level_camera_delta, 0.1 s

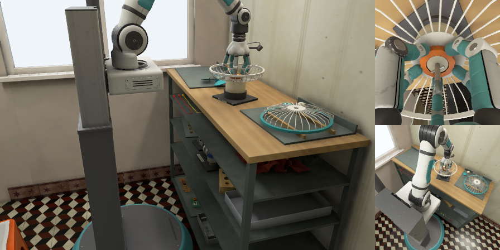R 228 337 1386, 0 100 0, -79 0 -62, 49, tips 0 -32 146, 30 -10 146, 19 27 146, -19 26 146, -31 -11 147. Base. Camera 1359, 0 40 92, 100 0 0

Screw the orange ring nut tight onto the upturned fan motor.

R500500499500508500485t500515494i480509490m488483492r513483491l521505491 B500500500
